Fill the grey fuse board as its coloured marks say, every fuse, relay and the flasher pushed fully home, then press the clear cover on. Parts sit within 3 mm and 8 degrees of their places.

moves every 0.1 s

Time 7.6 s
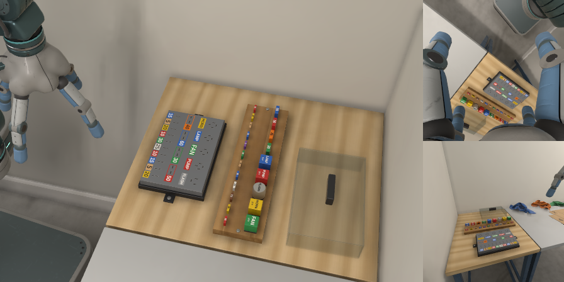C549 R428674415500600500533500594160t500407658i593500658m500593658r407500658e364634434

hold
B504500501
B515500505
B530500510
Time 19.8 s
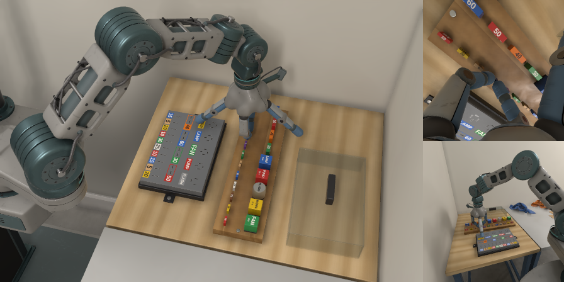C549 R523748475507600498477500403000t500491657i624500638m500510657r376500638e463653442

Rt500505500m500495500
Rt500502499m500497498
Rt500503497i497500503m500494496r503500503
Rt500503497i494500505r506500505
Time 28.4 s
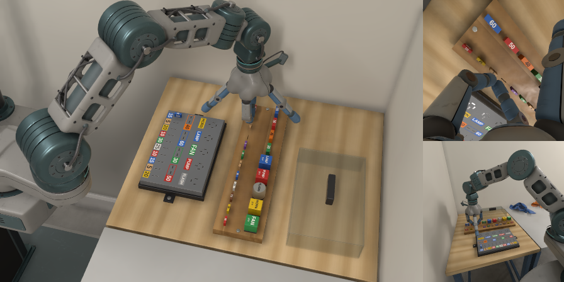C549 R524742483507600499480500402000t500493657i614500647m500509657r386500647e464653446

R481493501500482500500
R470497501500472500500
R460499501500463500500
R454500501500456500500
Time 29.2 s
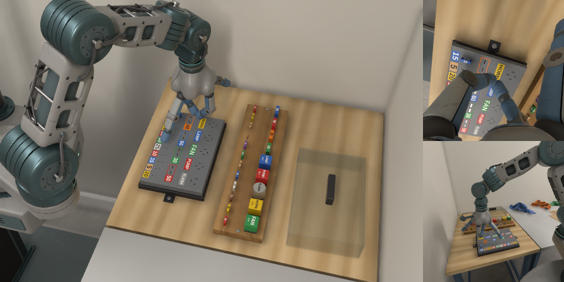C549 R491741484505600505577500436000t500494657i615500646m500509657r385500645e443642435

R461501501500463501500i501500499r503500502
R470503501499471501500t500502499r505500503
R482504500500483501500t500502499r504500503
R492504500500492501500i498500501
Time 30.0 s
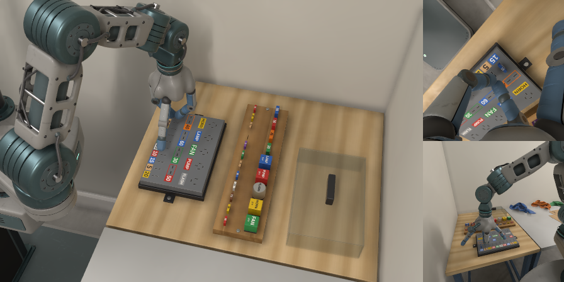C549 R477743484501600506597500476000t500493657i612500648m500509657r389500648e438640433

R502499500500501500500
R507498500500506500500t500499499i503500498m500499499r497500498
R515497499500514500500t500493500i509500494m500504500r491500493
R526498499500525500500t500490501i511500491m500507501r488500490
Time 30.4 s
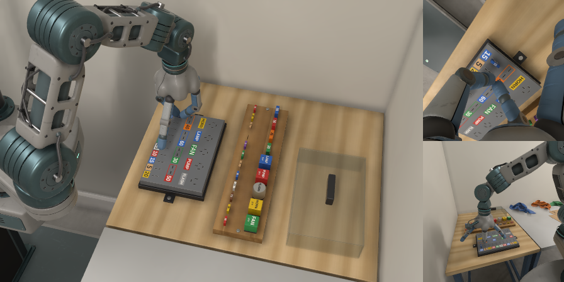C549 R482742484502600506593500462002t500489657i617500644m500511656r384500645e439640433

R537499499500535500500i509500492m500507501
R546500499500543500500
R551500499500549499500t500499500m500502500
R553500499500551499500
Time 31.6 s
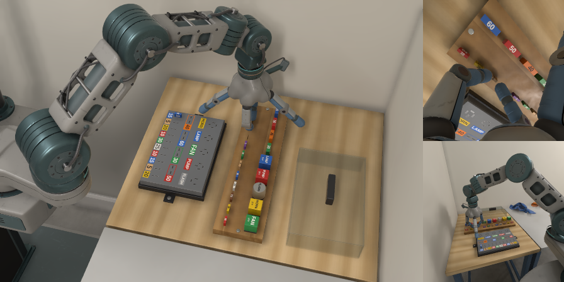C549 R525748483506600498476500403014t500483657i624500638m500517657r376500638e465655447

R499502500
R499500500500500500500
hold
R500500500t500505500m500496500
hold
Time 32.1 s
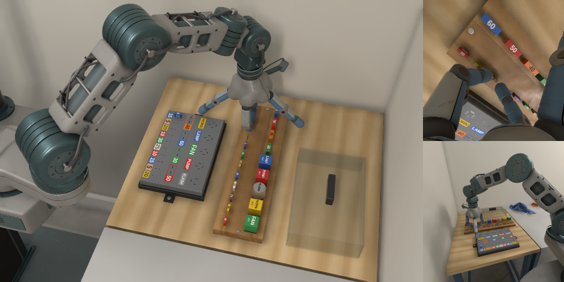C549 R525748483506600498476500403012t500484658i624500638m500516657r376500638e465655447

Rt500505500m500496500
Rt500505500m500496500
Rt500505500m500496500
Rt500505500m500495500
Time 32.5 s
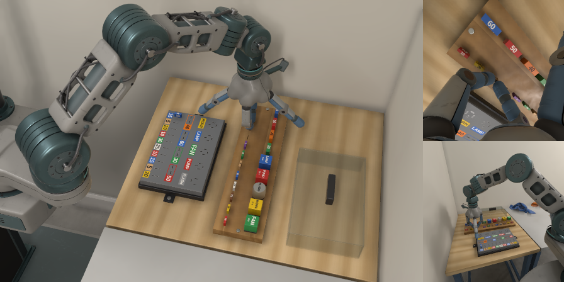C549 R525748483507600499476500403001t500491658i624500638m500511657r376500638e465655447

Rt500501500m500495500
Rt500502499m500498499
Rt500505497i498500502m500494496r503500503
Ri495500504r505500505
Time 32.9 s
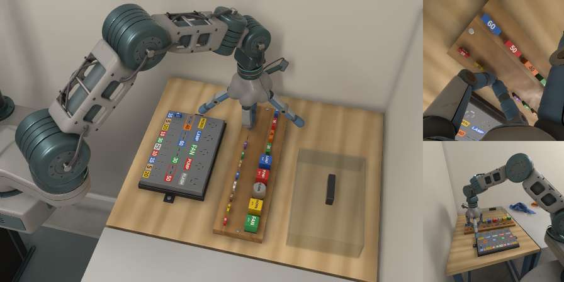C549 R525748483507600499476500403000t500491658i624500638m500510658r376500638e465655447

Ri493500506r507500506
Ri493500505r507500505
Ri493500505r506500505
Ri493500505r507500505
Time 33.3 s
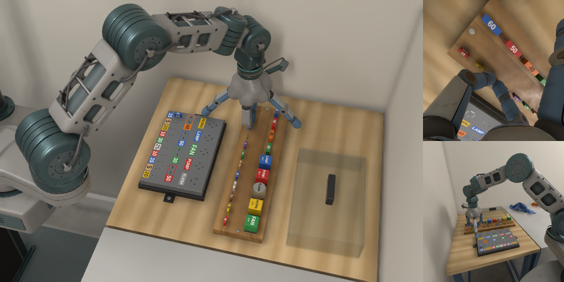C549 R525748483507600499476500403000t500492658i615500645m500510658r384500645e465655447

Ri494500504r507500505
Ri494500504r503500502
Rr503500502
R500500499
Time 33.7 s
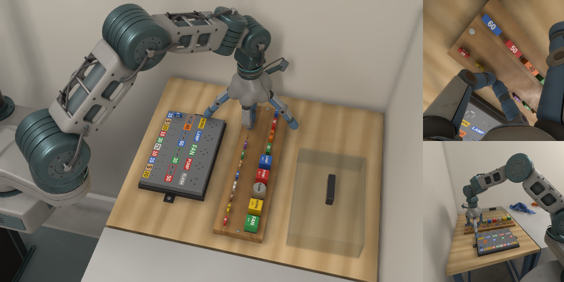C549 R525748483507600499476500403000t500492658i609500650m500510658r390500649e465655447

R500492499
R499484500
R496483500500496500500i499500501r502500501
R491487501500491500500
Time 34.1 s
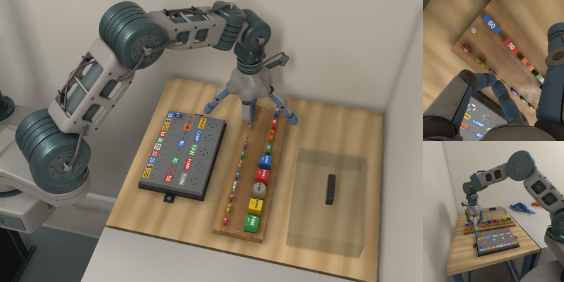C549 R524743483506600499478500402000t500493657i608500650m500509657r392500650e464653446

R482493501500482500500
R471497501500472500500
R461499501500463500500
R454499501500457500500
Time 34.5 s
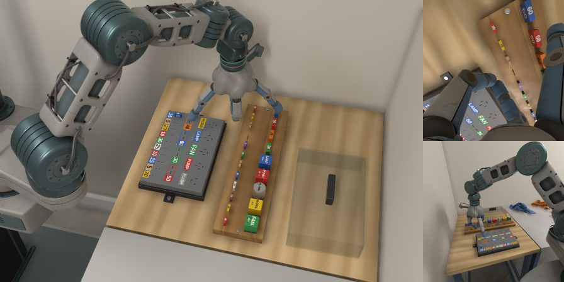C549 R513741483507600501516500401000t500493657i607500651m500509657r393500651e456648442

R450500501500453500500t500503499i501500499m500497499r499500499
R448500501500451501500i503500498r497500498
R450500501500452501500m500496498
R454500501500456501500i503500498r497500498
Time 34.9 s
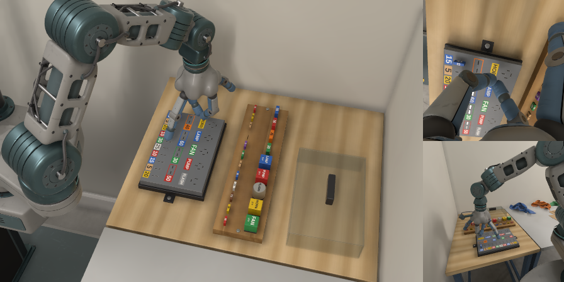C549 R494741484505600505571500429000t500494657i609500650m500509657r391500650e444641436

R462501500499463501500e483496490
R471502501499471501500
R482504500500482501500m500496498
R492504501500492501500t500502498
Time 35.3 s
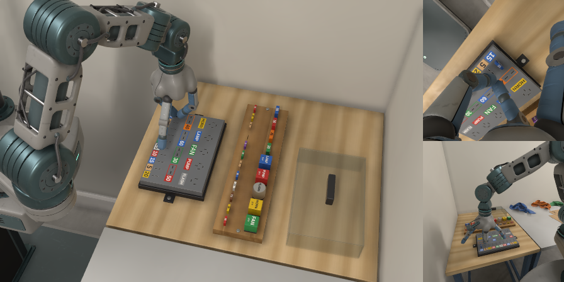C549 R479742484502600506596499472000t500494657i611500649m500509657r389500648e438640432

R497503500
hold
R500500500500500500500
Rm500497498
R501499500500501500500t500502499r499500500
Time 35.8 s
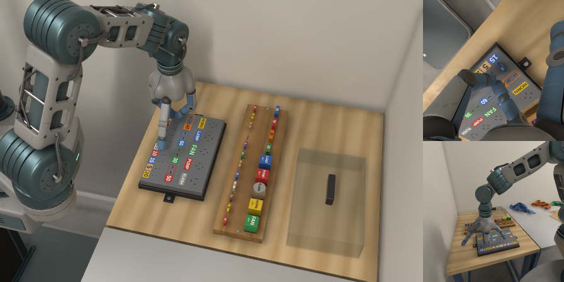C549 R478743484502600506597500476000t500493657i611500648m500509657r389500648e438640433

R507494500500507500500t500499500i504500497m500500499r496500498
R515490500500514500500t500494500i509500493m500505500r491500493
R526491499500525500500t500491501i512500491m500508501r490500492
R537495499500535500500t500492501
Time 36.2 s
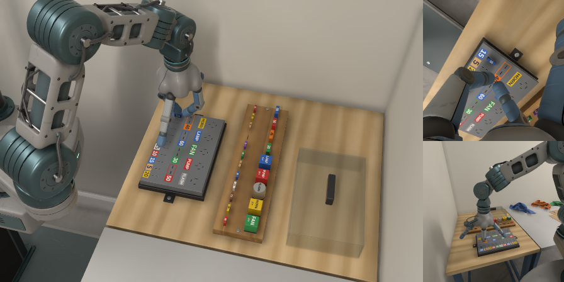C549 R484739484503600506590500457006t500488657i618500643m500513657r381500643e440640433

R546498499500543500500i506500495m500504501r494500495
R551499499500548500500
R553500499500551499500
R553501499500550499500
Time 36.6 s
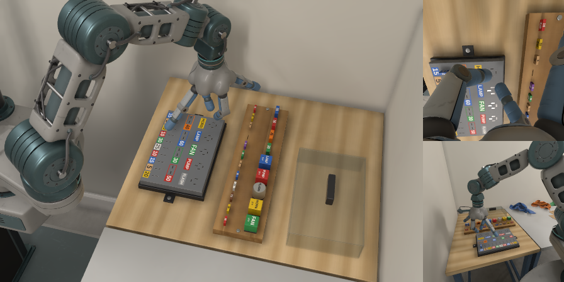C549 R505739484505600503542500409014t500483658i624500638m500516658r376500638e451645439

R548504499500546499500
R542508499500540499500e527520515
R531514500500530499500e522519512
R520518500500519499500e516516509
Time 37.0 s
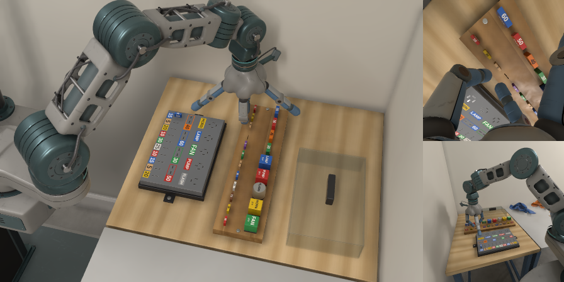C549 R521741483506600499488500401014t500483658i624500638m500516658r376500638e463653446

R510517500500509499500
R503513500500503499500
R500506500
R499502500
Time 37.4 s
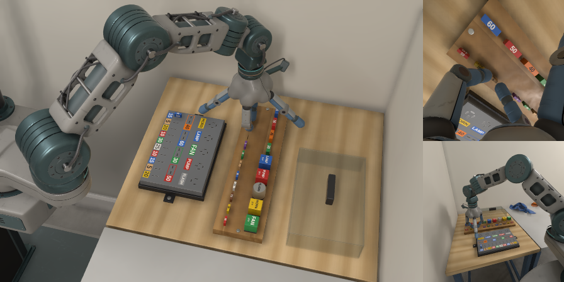C549 R525748483506600498476500403014t500483658i624500638m500516658r376500638e466656447

hold
hold
Rt500506500m500495500
hold
Rt500506500m500495500
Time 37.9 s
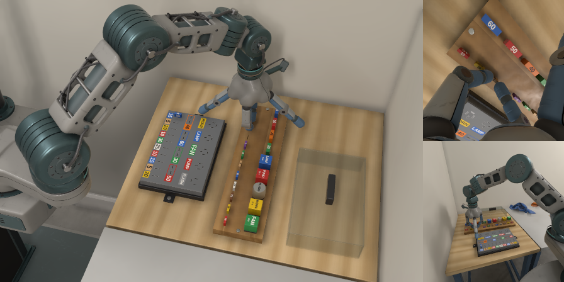C549 R525748483506600498476500403007t500487658i624500638m500514658r376500638e465656447

Rt500501499m500494499
Rm500495500
Rm500495500
Rt500503499m500498498
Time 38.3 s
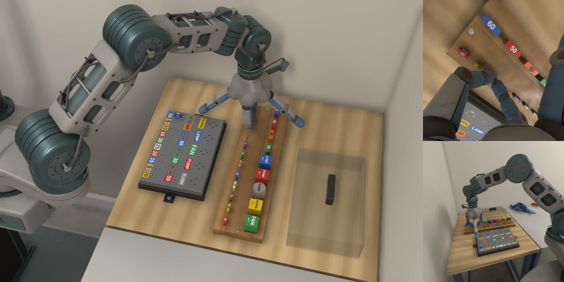C549 R525748483506600498476500403001t500489657i624500638m500509657r376500638e465656447

Rt500505498i497500503m500496496r503500503
Rt500505498i494500505r506500505
Ri493500506m500495497r507500506
Ri494500505r506500505
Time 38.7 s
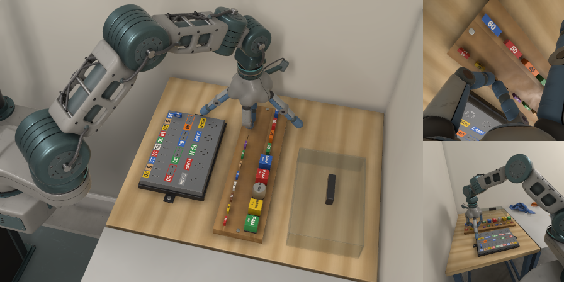C549 R525748483506600498476500403000t500490657i620500642m500509657r380500642e465656447

Ri493500505r507500505
Ri494500504r506500504
R500496500
R500488500i494500504r506500504
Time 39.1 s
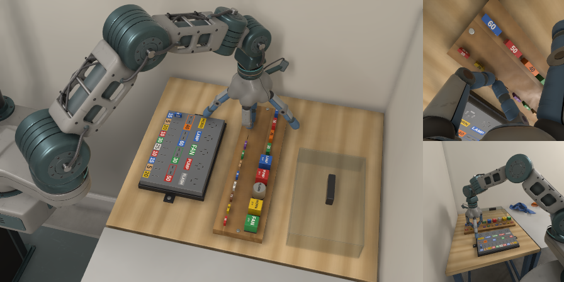C549 R525747483506600498476500403000t500490657i612500648m500510657r388500648e465656447

R498483500500498500500
R494484500500495500500
R486490500500487500500
R476495500500477500500
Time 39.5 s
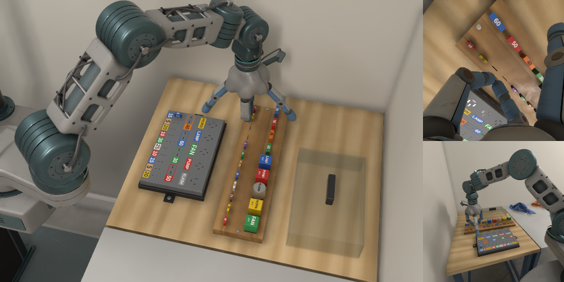C549 R522741483507600499485500401000t500490657i608500651m500510657r392500651e462652445

R465499500500467500500
R457500501500460500500
R452500501500454500500
R449499501500451501500
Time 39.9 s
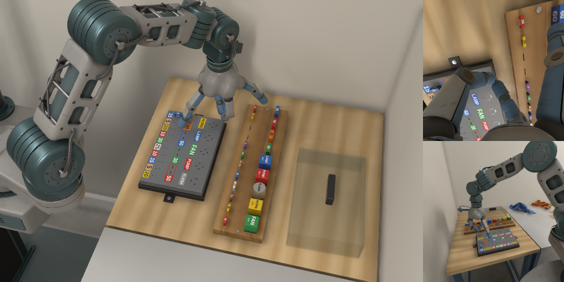C549 R508741484507600502532500405000t500490657i607500651m500510657r393500651e451645440

R449499501500452501500
R451500501500454501500
R457501501500459501500
R465502500499467501500
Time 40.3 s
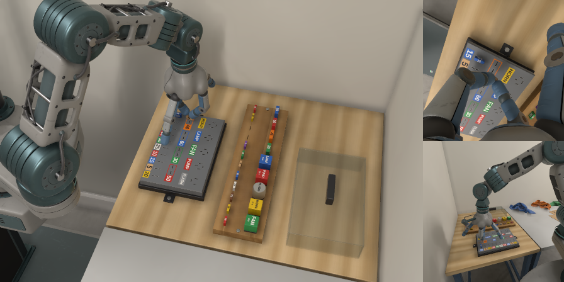C549 R484741484504600506589500455000t500490657i607500651m500510657r393500651e440640434

R477503500499477501500
R488504500500488501500
R495503501500495501500
hold
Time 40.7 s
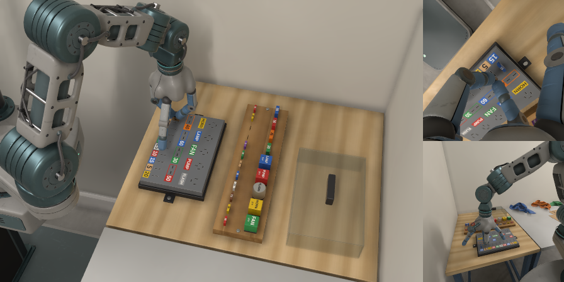C549 R478742484502600506597500475000t500490657i607500651m500510657r393500651e438639433

R500500500500500500500
hold
hold
R500501500
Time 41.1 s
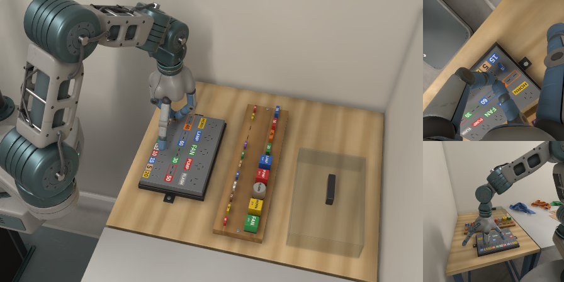C549 R478743484502600506597500476000t500490657i607500651m500510657r393500651e438639433

R500503500
R500505500
R501506500
R500508500
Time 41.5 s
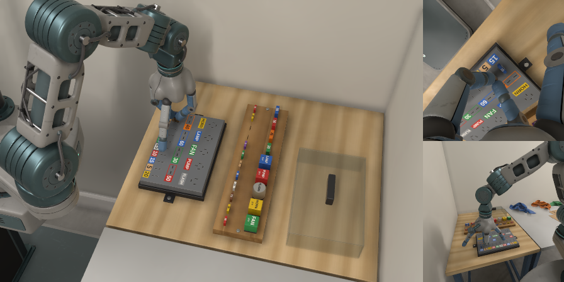C549 R478744484502600507597500476000t500491657i607500651m500510657r393500651e438640433

R500511499
R500513499
R500514499
hold
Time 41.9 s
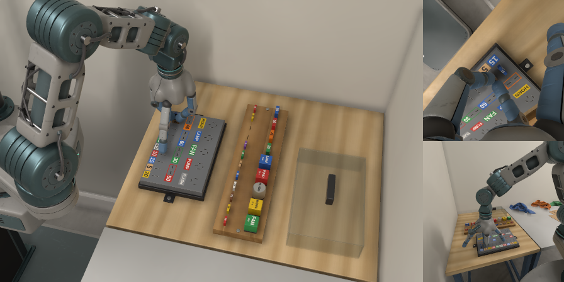C549 R478745484502600507597500476000t500490656i607500651m500509656r393500651e439640434

hold
R500505499m500495498
R500501499t500501500i504500497m500498499r496500497
R500499499t500497500i511500492m500503500r489500492e499502498
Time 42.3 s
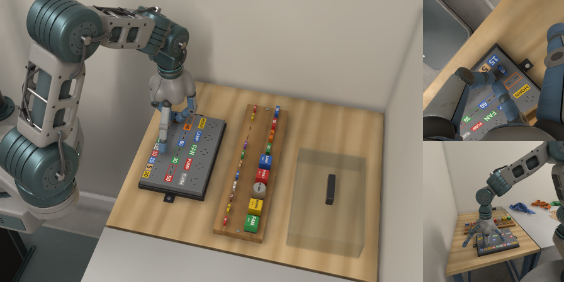C549 R478745484502600507597500476000t500490657i607500651m500510657r393500651e439640434

Rt500494501i514500490m500506501r486500490e500502498
R500499500t500493501i513500490m500507501r489500491
R500498501t500496501r492500493
R500496500m500502500
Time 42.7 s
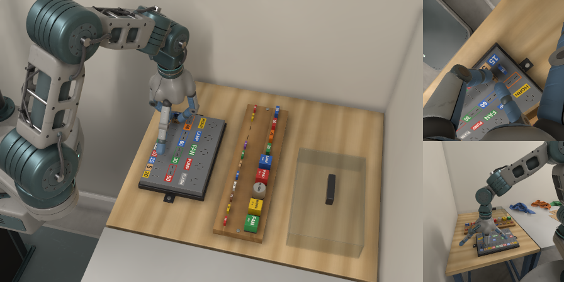C549 R478745484502600506597500476012t500484657i622500640m500515657r379500641e438640434

R501492500500501500500
R507488501500506500500
R515486502500514500500
R528488504500525500500
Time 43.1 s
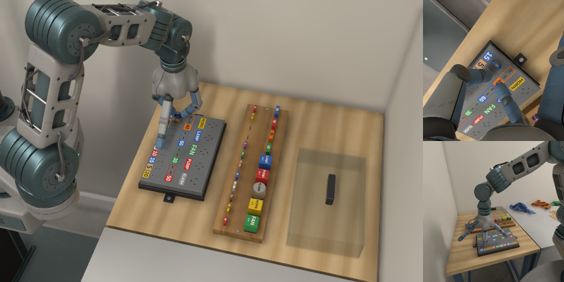C549 R481740485502600506594500466013t500484658i624500638m500516657r376500638e439640433

R538492506500535500500
R548496507500543500500
R553499507500548500500
R555500507500551499500e532519522
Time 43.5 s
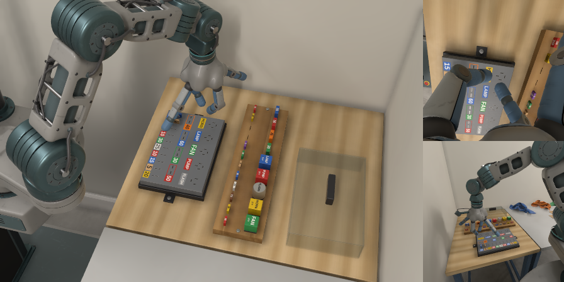C549 R500738487505600504559501419013t500484658i624500638m500516657r376500638e449644440

R555501508500551499500e532523521
R550506507500546499500e532522523
R544512506500540499500
R532517505500530499500
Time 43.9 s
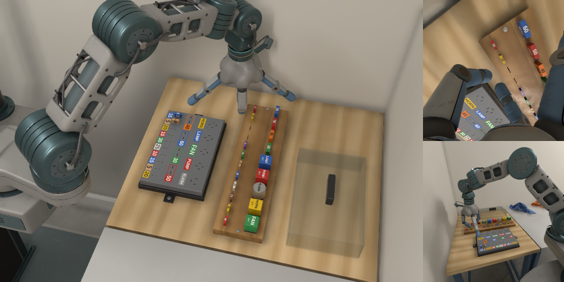C549 R522740490506600499494500400013t500484658i624500638m500516657r376500638e463653449

R521520503500519499500
R510518501500509499500
R503514501500503499500
hold
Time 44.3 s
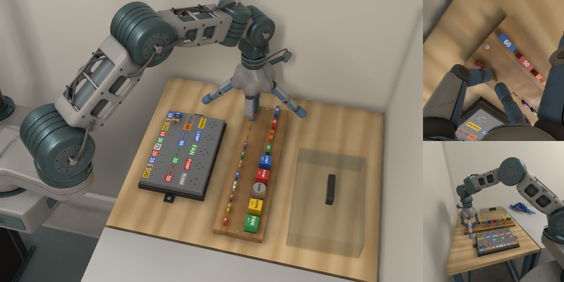C549 R527747491506600498475500403013t500484658i624500638m500516657r376500638e468658453

R500502500
hold
hold
Rt500506500m500496500
hold
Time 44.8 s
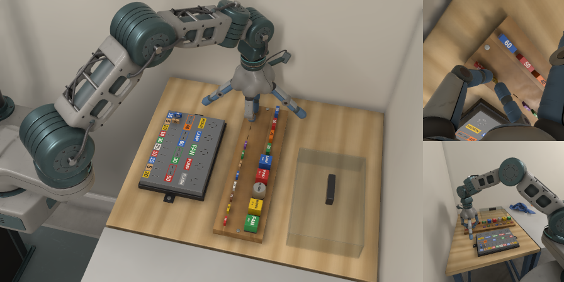C549 R527748491506600498476500403009t500487658i624500638m500515657r376500638e468658453

Rt500506499m500496500
Rt500500499m500495500
Rm500495500
Rm500495500
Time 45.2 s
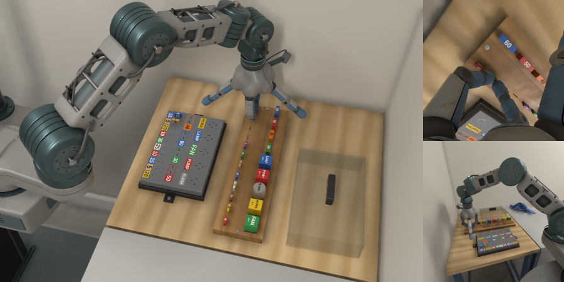C549 R527748491506600498476500403001t500488657i624500638m500509657r376500638e468658453

Rm500499500
Rt500504499i499500501m500496498r502500501
Rt500504498i496500504m500496497r505500504
Ri494500505r507500506
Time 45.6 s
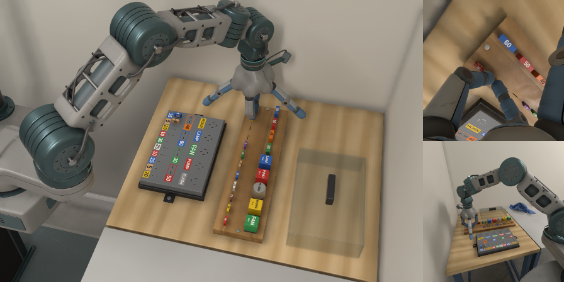C549 R527748491506600498476500403000t500489657i622500640m500508657r379500640e468658453

Ri494500505r507500505
Ri495500504r507500505
Ri493500505r507500505
R500499500
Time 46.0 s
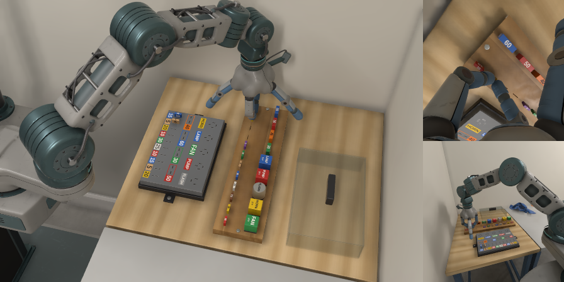C549 R527748491506600498476500403000t500489656i614500646m500509657r387500647e468658453

R500491500i494500504r504500503
R499484500i494500504r505500503
R496483499500496500500
R491488498500491500500
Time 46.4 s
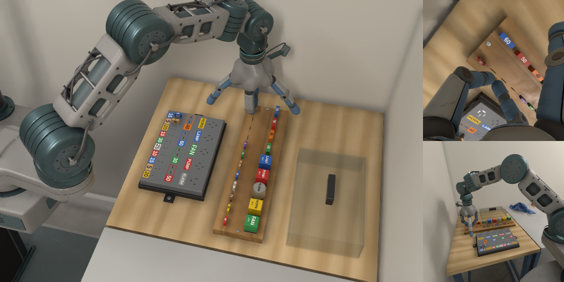C549 R527743491506600498478500402000t500489656i609500650m500509657r392500650e466656452

R480493495500482500500
R468497492500473500500
R457499489500463500500
R451499488500456500500
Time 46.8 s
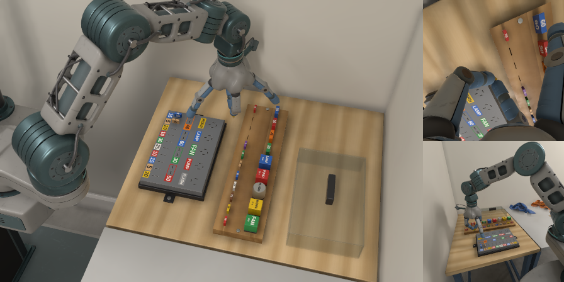C549 R514741488507600501516500401000t500489656i608500651m500509657r393500650e457649445

R447499487500453501500
R445500487500452501500
R447500487500453501500e469487475
R450500488500456501500e472491477
